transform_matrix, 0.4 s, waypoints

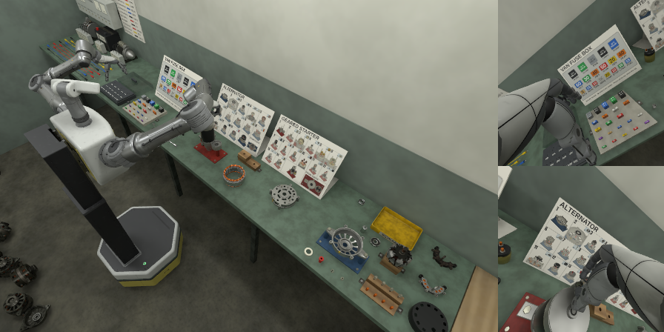R 622 -196 233, 0 0 -100, 99 -11 0, 8, tips 17 34 122, 18 69 124, 7 47 80, -11 44 71. L 432 458 305, 0 0 -100, -100 0 0, 104, tips 9 10 133, 25 -112 135, 6 -113 135, -11 -113 131. Base. Camera -165 -1180 1254, 49 43 -76, 68 -74 2
right matrix: 0.110 0.994 0.000 0.622 0.994 -0.110 -0.003 -0.196 -0.003 0.001 -1.000 0.233; gripper: 0.008; thumb: 0.017 0.034 0.122; index: 0.018 0.069 0.124; middle: 0.007 0.047 0.080; ring: -0.011 0.044 0.071
left matrix: 0.001 -1.000 0.003 0.432 -1.000 -0.001 -0.002 0.458 0.002 -0.003 -1.000 0.305; gripper: 0.104; thumb: 0.009 0.010 0.133; index: 0.025 -0.112 0.135; middle: 0.006 -0.113 0.135; ring: -0.011 -0.113 0.131
base: 0.000 0.000 0.000

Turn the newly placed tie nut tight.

right matrix: 0.111 0.994 0.001 0.621 0.994 -0.111 0.001 -0.196 0.001 0.001 -1.000 0.232; gripper: 0.005; thumb: 0.017 0.037 0.122; index: 0.018 0.065 0.124
left matrix: 0.001 -1.000 0.003 0.432 -1.000 -0.001 -0.002 0.457 0.002 -0.003 -1.000 0.305
